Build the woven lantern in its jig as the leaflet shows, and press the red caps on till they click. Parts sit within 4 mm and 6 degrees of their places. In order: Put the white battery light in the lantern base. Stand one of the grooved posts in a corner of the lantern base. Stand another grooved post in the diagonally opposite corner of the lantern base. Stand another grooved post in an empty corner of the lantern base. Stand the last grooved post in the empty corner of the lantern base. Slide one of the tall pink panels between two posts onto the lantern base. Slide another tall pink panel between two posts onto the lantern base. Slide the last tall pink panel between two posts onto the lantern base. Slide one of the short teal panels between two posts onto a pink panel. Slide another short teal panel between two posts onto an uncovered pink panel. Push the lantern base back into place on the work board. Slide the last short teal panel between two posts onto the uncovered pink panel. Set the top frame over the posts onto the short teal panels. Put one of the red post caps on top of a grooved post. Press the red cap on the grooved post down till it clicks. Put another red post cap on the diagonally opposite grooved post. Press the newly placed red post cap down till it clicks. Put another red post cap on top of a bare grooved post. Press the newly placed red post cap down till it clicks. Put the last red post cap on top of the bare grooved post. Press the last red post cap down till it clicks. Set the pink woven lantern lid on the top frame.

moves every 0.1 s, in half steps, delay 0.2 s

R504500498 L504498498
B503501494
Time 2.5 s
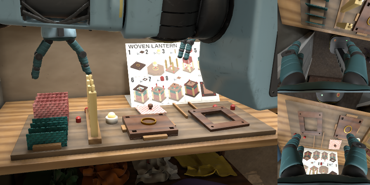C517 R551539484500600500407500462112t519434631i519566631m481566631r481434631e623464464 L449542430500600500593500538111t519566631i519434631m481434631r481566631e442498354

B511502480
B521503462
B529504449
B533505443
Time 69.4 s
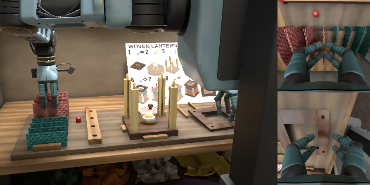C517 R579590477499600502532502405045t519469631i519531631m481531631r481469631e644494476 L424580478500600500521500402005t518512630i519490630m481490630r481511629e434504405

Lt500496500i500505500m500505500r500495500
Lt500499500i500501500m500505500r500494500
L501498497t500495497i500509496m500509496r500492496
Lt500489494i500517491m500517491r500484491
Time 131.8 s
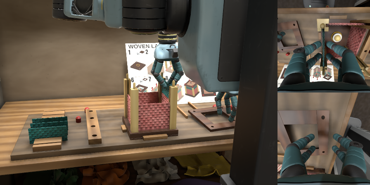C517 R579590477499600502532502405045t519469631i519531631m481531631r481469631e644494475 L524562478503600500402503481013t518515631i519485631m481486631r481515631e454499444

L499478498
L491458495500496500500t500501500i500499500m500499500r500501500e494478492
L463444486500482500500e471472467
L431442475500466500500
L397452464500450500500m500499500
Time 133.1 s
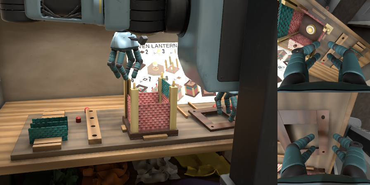C517 R579590477499600502532502405045t519469631i519531631m481531631r481469631e644494475 L487553466502600501431502427017t518517631i519483631m481483631r481517631e435499408

L371554454499436503500
L371554454497438504500
L371554456497438504500e514510425
L371554456499438503500e516510435
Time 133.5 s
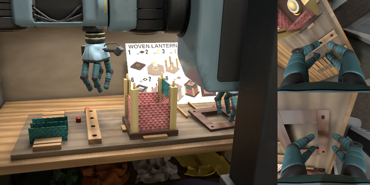C517 R579590477499600502532502405045t519469631i519531631m481531631r481469631e644494475 L465561459502600501462502408017t518517631i519483631m481483631r481517631e434503389

L374554457499438503500e513510448
L384552459500442504500
L399552463499450503500
L430550473499466503500
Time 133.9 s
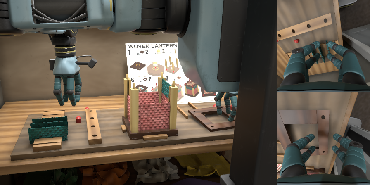C517 R579590477499600502532502405045t519469631i519531631m481531631r481469631e644494475 L444570453502600501496501400017t518517631i519483631m481483631r481517631e436504377

L459546484499480503500
L483534492
hold
hold
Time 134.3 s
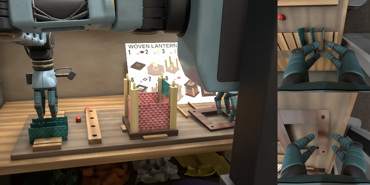C517 R579590477499600502532502405045t519469631i519531631m481531631r481469631e644494475 L431579448501600500519500402017t518517631i519483631m481483631r481517631e437504374

L501500497
hold
hold
hold
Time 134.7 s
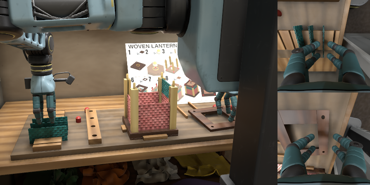C517 R579590477499600502532502405045t519469631i519531631m481531631r481469631e644494475 L430582448500600500521500402017t518517631i519483631m481483631r481517631e437504375

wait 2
L504518500
L505536502501498502500t500499500i500502500m500502500r500499500
L505548502t500495498i500507497m500507497r500494498
L503544501t500499500i500501500m500501500r500499500
L502530499t500495499i500507498m500507498r500493498
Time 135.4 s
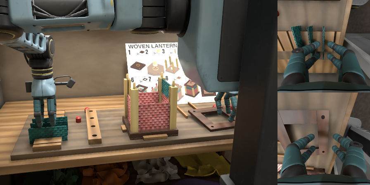C517 R579590477499600502532502405045t519469631i519531631m481531631r481469631e644494475 L430585448500600500521500402016t518516631i519484631m481484631r481516631e436504376

Lt500502501i500498501m500498501r500502501
Lt500500501i500499501m500499501r500501501
Lt500496501i500503501m500503501r500498501
Lt500495500m500504501
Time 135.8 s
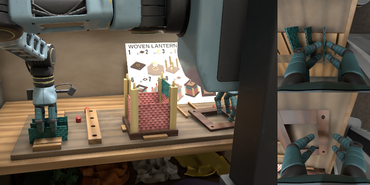C517 R579590477499600502532502405045t519469631i519531631m481531631r481469631e644494475 L430590448500600500521500402009t518513631i519488630m481488630r481513630e436504378

Lt500494499i500505500m500505500r500496500
Lt500494500i500505500m500505500r500495500
Lt500495500i500505500m500506500
Lt500501500i500501500r500495500
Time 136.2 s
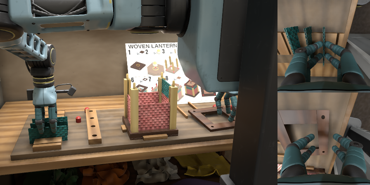C517 R579590477499600502532502405045t519469631i519531631m481531631r481469631e644494475 L430590448499600500521500402002t518509631i519490631m481490631r481511631e436504378

Lt500496498i500506497m500505498r500496498
Lt500490495i500514493m500513493r500488494
Lt500484492i500521488m500520488r500480489
Lt500484492i500522488m500522487r500478488
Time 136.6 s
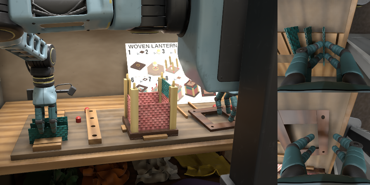C517 R579590477499600502532502405045t519469631i519531631m481531631r481469631e644494475 L430590448499600500521500402001t518508631i519492632m481492632r481509631e436504378

Lr500479488
L504484498m500521488
L506462499
L525438511i500522488r500480489
L555416527
